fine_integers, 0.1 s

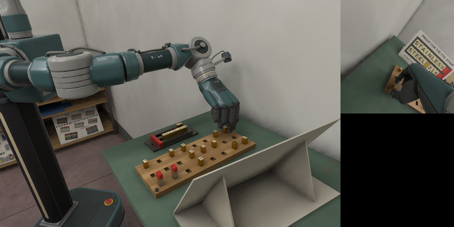R 736 -98 34, 1 0 -100, 70 -71 1, 8, tips 15 30 124, 15 64 125, 6 43 74, -10 40 66, -21 39 59. Camera 738 -672 353, -24 87 -43, 97 23 -9
73550,-9784,3436,29026,11842,84,808,1486,3042,12426,1521,6358,12531,634,4341,7436,-963,4049,6582,-2115,3937,5938

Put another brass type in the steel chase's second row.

73553,-9756,3460,29025,11849,85,444,1486,3342,12426,1521,6008,12531,627,4350,7456,-970,4036,6510,-2043,3864,5875
